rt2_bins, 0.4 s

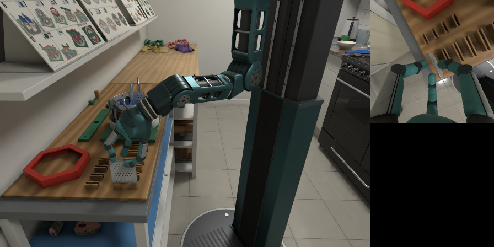R 465 27 128, 37 -19 -91, -93 -12 -35, 27, tips 0 -22 153, 19 11 152, -19 11 152. Base. Camera 525 600 527, -35 -81 -47, -92 40 0

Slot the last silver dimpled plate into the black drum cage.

0 129 127 114 130 129 128 234 128 133 128 124 126 128 132 125 128 128 128 128
